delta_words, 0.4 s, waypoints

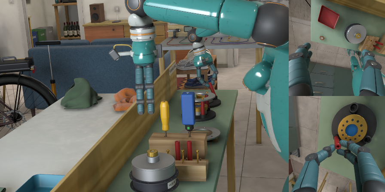R 274 544 2168, 26 96 -6, -97 25 -5, 4, tips 0 -11 146, 12 14 147, -12 6 143. L -13 306 1098, 1 100 0, 7 0 100, 126, tips 0 75 145, 12 -74 147, -12 -74 147. Base. Camera 637, -2 26 96, 100 7 0

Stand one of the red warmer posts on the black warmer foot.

R right 10 down 1 near 2 tipaway 2 tipleft 10 close 4t500507497i500487495m500500500 L right 0 B500500500
